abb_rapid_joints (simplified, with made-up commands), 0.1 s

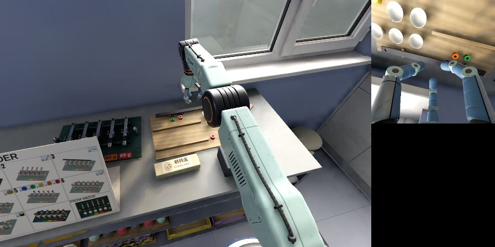R joints 0 67 26 -5 83 -72, 705 -22 127, 0 -8 -100, 30 95 -8, 38, tips 0 -28 147, 23 13 147, -23 14 146. Torso joints 313. Base. Head -15 48. Camera 45 190 704, 65 -17 -74, -26 -97 0
MoveAbsJ [0.1,66.8,25.6,-4.9,82.6,-71.8], v10, fine, tool0;
g_MoveTo 38.1;
Set_thumb [0.0,-27.9,146.9];
Set_index [22.9,13.4,146.6];
Set_middle [-23.0,13.6,146.3];
Set_torso [313.1];
Set_base [0.0,0.0,0.0];
Set_head [-15.0,48.0];

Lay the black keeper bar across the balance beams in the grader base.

MoveAbsJ [0.5,67.1,25.9,-3.9,80.5,-52.1], v40, fine, tool0;
g_MoveTo 43.7;
Set_thumb [0.0,-30.2,146.9];
Set_index [25.7,15.4,146.6];
Set_middle [-25.9,15.1,146.3];
